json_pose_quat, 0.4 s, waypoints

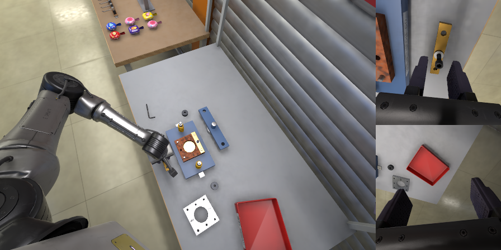R 411 -358 426, 0 0 -100, 0 -100 0, 94. L 293 221 61, 0 0 -100, -85 53 0, 34. Base. Head 33 66. Camera 210 32 799, 34 22 -91, 54 -84 0
{"right": {"position": [0.411, -0.358, 0.426], "rotation": [0.000, 1.000, 0.000, 0.000], "gripper": 0.094}, "left": {"position": [0.293, 0.221, 0.061], "rotation": [0.001, -0.484, 0.875, 0.000], "gripper": 0.034}, "base": [0.000, 0.000, 0.000], "head": [0.575, 1.151]}

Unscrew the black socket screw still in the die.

{"left": {"position": [0.336, 0.193, 0.099], "rotation": [0.002, -0.693, 0.721, 0.000], "gripper": 0.023}, "head": [0.573, 1.151]}
